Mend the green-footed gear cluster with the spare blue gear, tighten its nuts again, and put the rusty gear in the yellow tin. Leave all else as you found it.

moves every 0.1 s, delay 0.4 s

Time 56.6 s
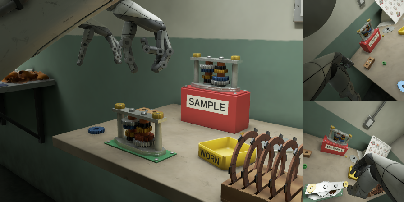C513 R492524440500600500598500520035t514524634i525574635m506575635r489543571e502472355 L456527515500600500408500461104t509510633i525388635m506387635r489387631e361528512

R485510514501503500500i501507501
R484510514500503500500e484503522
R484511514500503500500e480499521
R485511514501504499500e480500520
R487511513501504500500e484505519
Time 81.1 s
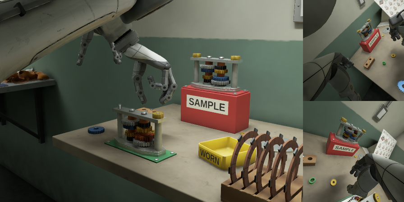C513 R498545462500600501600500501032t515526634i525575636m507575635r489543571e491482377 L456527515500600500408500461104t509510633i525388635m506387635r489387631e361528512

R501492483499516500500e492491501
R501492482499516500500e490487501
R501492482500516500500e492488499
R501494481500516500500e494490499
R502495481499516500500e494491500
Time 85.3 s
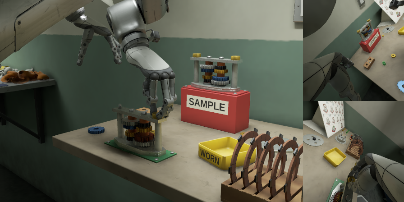C513 R500547435500600500558500419016t516533634i526564635m507566635r489544564e488473373 L456527515500600500408500461104t509510633i525388635m506387635r489387631e361528512

R500499498500470500500t503534486r500502499
R499499498500481500500t503533485
Rt503534485
R500499498500499500500t503533485
Rt503533485
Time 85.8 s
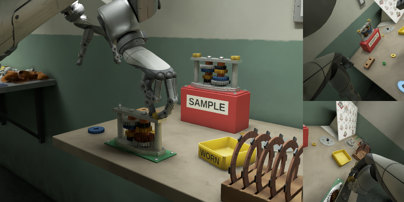C513 R500547435500600500581500441016t516533634i526564635m506566635r489545561e489468369 L456527515500600500408500461104t509510633i525388635m506387635r489387631e361528512

R500499498500497500500t503533485
R500499498500484500500t502533486
R500499498501471500500t502533486e508490482
R500499497501465500500t502533486
R500499497500466500500t502534486
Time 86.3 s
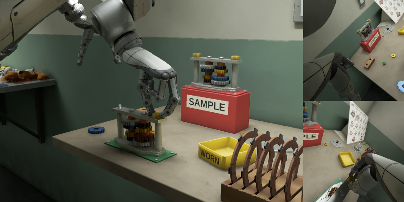C513 R500547435500600500590500456016t516533633i526564635m506566635r489547560e490466366 L456527515500600500408500461104t509510633i525388635m506387635r489387631e361528512

R500499498500478500500t502533486
Rt502533486
Rt502534486
R500499498500500500500t502533486
Rt501526491i498486495m500488495
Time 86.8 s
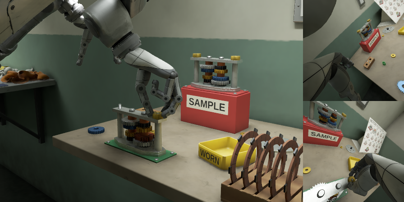C513 R500547435500600500600500507016t516533634i526564635m506566635r489547560e496462355 L456527515500600500408500461104t509510633i525388635m506387635r489387631e361528512

Rt500509498i499495499m500496499
Rt500499500i500501500m500501500
hold
Ri499501499
Rt500500499m500501500
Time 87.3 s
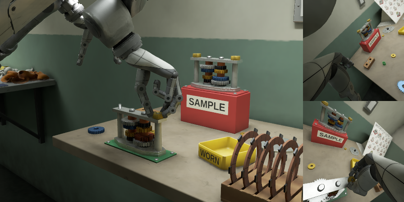C513 R500547435500600500599500511016t516533634i526564635m506566635r489547560e496462354 L456527515500600500408500461104t509510633i525388635m506387635r489387631e361528512

Rt500498500i500503500m500503500
Rt499495500i500509500m500507500r500499503
Rt498491500i500514500m500510500r500499505
Rt499494500i500509500m500507500r500499506
Rr500499506
Rr500499505
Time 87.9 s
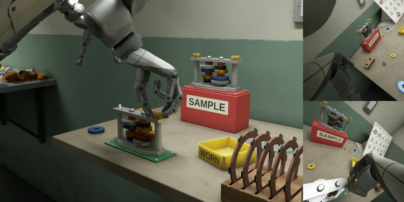C513 R500547435500600500599500510023t515529634i526568635m506569635r489547560e496462354 L456527515500600500408500461104t509510633i525388635m506387635r489387631e361528512

Ri500499500r500498504
Rt500501500
hold
Rr500500501
hold
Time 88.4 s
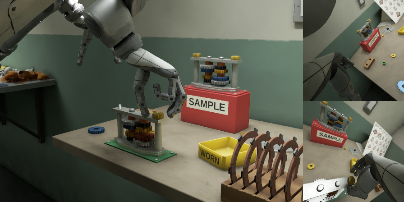C513 R500547435500600500599500510040t514523634i526579635m506578635r489545569e496462354 L456527515500600500408500461104t509510633i525388635m506387635r489387631e361528512

R498499500
R492499507
R485499514
R481499513
R479499506m501499500
R479499496
R482499487m500494499
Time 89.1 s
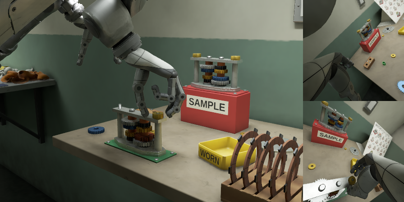C513 R498547437500600500599500510038t514523634i526578635m506578635r489544572e494463358 L456527515500600500408500461104t509510633i525388635m506387635r489387631e361528512

R490499480m499493498
R499499475m498495499
R506500474
R509500478m499501500
R515500485m500502501
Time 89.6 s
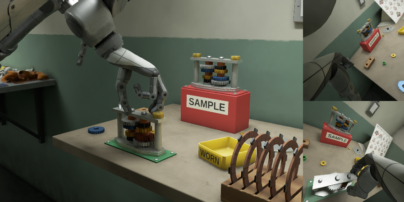C513 R489547439500600500599500511039t514523634i526578635m509580636r489544572e491461360 L456527515500600500408500461104t509510633i525388635m506387635r489387631e361528512

R520500493i500505501m500503501
R519500504i501509502
R516499514i501512502
R507500522i502512502e495507515
R499500524i502506501
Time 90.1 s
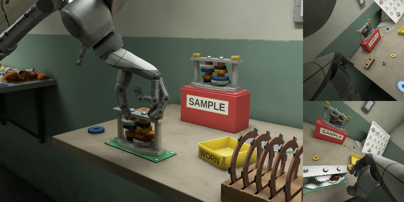C513 R492547428500600500599500511034t514523634i525571634m507576635r489544572e495459352 L456527515500600500408500461104t509510633i525388635m506387635r489387631e361528512

R492498520i501499500
R488498515i500496499
R483499507m500497499
R479499499m500496499
R481499489i500499500m499494498
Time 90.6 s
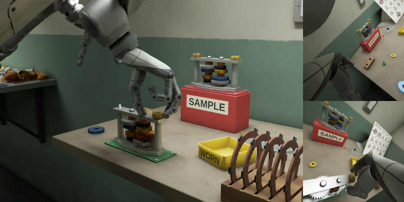C513 R497547437500600499599500510042t514524634i526583636m507580636r489544572e494463358 L456528516500600499408500461104t509510633i525388635m506387635r489387631e361528512

R487499480m499492498
R496499475
R504500475m499499500
R510500479m499501500
R514499483m500502501
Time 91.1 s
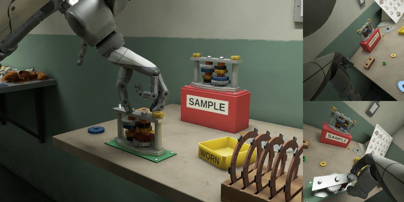C513 R489547438500600500599500511039t514523634i526579635m508578635r489544572e491461359 L456528515500600500408500461104t509510633i525388635m506387635r489387631e361528512

R518500491i500505501m500503501
R521499501i500508502
R516499512i501511502
R509500520i502513502
R500500524i503508501e493506520
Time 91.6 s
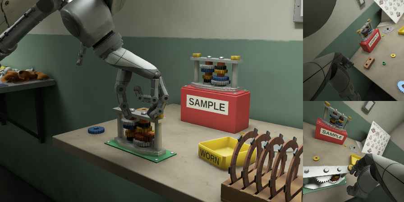C513 R492546428500600500599500511034t514524634i525571634m507577635r489544572e495459351 L456527515500600500408500461104t509510633i525388635m506387635r489387631e361528512

R495499522i501501500
R489498516i500497499
R483499509i499495500
R479499500i499496500m500496500
R479499492i500498500m500493499
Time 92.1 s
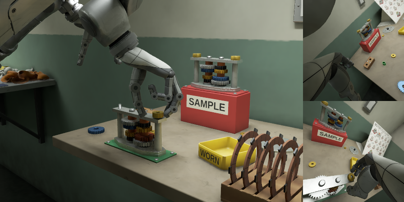C513 R498547436500600499599500510041t514524634i526583636m506579635r489544572e494462357 L456528516500600500408500461104t509510633i525388635m506387635r489387631e361528512

R486499483m499491498
R495499476m498492498
R503500473
R507500476m499501500
R512499483m500503501
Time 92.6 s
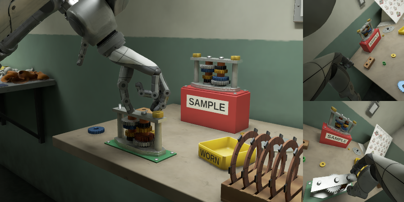C513 R489546439500600500599500511039t514523634i526578636m508579636r489544572e491461359 L456528515500600500408500461104t509510633i525388635m506387635r489387631e361528512

R518499491i500504501
R520499501i500506501
R518499510i501510501m500501500
R511499518i502513502
R502500524i503512502e493506519
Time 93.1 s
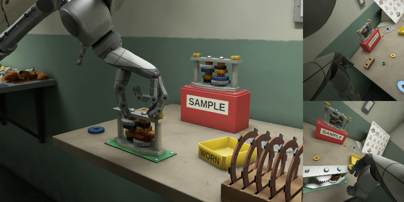C513 R491546428500600500599500511035t514524634i526573635m506576635r489544572e494459352 L456527515500600500408500461104t509510633i525388635m506387635r489387631e361528512

R494500523i502504500
R490498518i500497499
R485498510i499495500
R480498503i499496500m501496499
R479498493m500493499
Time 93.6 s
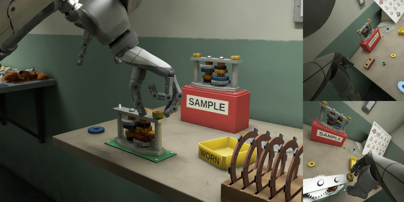C513 R498546436500600499600501510041t514524634i526583636m506579635r489544572e494462357 L456528516500600500408500461104t509510633i525388635m506387635r489387631e361528512

R483499484
R492499477m498491498
R501499474m498496499
R508500476m499499500
R512500481m500502501
